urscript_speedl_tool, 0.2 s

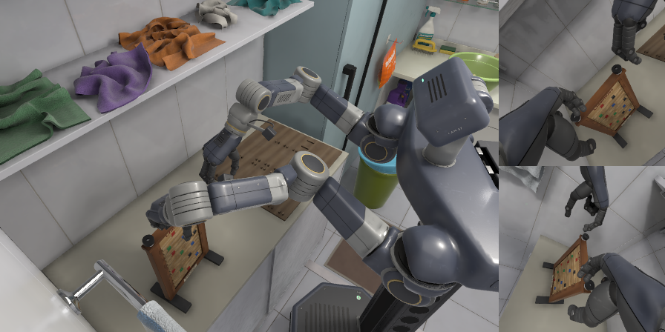R -70 645 609, 0 100 1, -81 1 -59, 49, tips 15 14 124, 23 79 125, 7 79 125, -10 40 66, -21 39 60. L -165 643 442, 0 100 0, 68 0 -73, 50, tips 15 -15 124, 23 -79 125, 6 -79 125, -10 -40 66, -22 -39 60. Base. Camera 1852, 0 70 71, 100 0 0

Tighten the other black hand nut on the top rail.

halt
